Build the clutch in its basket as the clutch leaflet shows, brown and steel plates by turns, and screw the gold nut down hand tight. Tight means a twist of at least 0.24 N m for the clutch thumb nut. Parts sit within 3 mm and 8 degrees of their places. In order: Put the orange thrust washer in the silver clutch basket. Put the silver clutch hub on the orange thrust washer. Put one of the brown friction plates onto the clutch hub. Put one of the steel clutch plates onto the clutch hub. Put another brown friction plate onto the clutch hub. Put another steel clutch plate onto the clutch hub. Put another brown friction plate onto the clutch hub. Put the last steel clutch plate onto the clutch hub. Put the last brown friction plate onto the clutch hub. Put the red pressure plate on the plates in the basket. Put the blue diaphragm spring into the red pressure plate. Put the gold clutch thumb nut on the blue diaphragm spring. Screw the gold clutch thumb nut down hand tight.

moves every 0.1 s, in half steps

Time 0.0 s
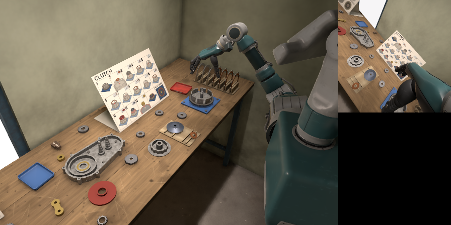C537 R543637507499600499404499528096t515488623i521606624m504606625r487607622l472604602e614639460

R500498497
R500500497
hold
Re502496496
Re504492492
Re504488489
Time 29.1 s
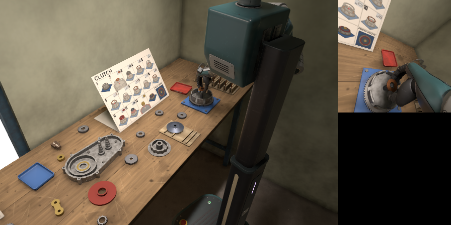C537 R550688560500600500458500591032t515524624i524571625m506570625r490542558l478541553e643629520

hold
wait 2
R502504499
R501512502
R501518502
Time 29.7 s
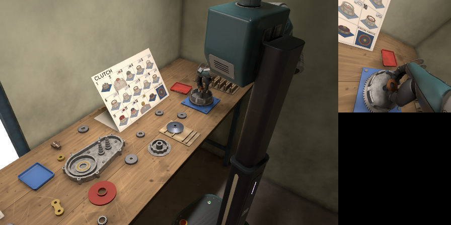C537 R551689560500600500458500591032t515524624i524571625m506570625r490542558l478541553e643629520

R500522500
R499518498
R500516497
R500514497
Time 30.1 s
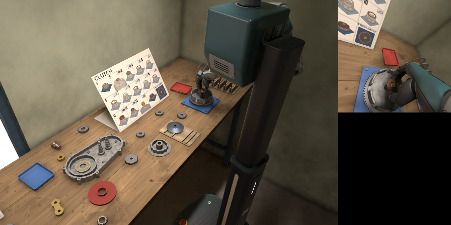C537 R550693561500600500457500591032t515524624i524571625m506570625r490542558l478541553e642630519

R500518497
R499522498
R499526498
R500526497
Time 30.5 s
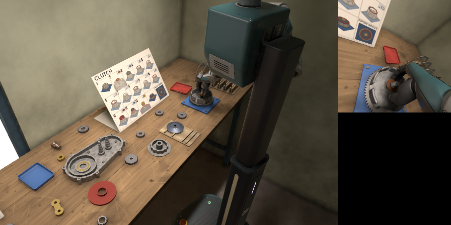C537 R551698561500600500458500591032t515524624i524571625m506570625r490542558l478541553e641631518

R499518496
R499510496
hold
hold
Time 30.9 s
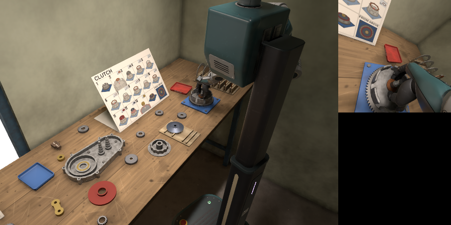C537 R550701561500600500458500591032t515524624i524571625m506570625r490542558l478541553e640632517

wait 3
R499498496
hold
hold
Rt501504500
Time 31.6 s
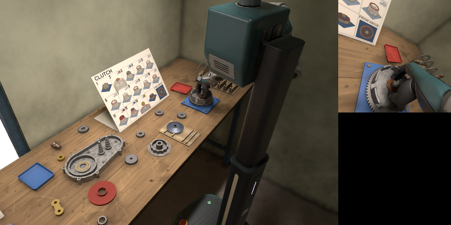C537 R550701561500600500458500591032t515524624i524571625m506570625r490542558l478541553e640632517

Rt501501500i500499500m500499500
Rt500499500i500501500m500501500
Rt500499500i500501500m500502500
Rt500498500i500502500m500502500
